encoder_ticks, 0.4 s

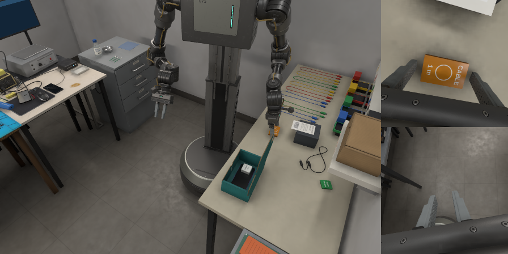R joints -8 25 -45 123 50 -69 0, 385 -219 135, 57 0 -82, 0 -100 0, 30. L joints -39 8 4 114 12 -75 75, 157 382 17, 2 21 -98, 100 -10 0, 102. Torso joints 930. Base. Camera 1287 326 997, -68 -28 -68, -36 93 -2
1952,2327,1532,3443,2618,1264,2048,30,1610,2144,2091,3347,2187,1196,2900,102,930,0,0,2048

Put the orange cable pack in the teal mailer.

1952,2327,1532,3443,2618,1264,2048,30,1612,2146,2089,3345,2188,1196,2901,94,930,0,0,2048
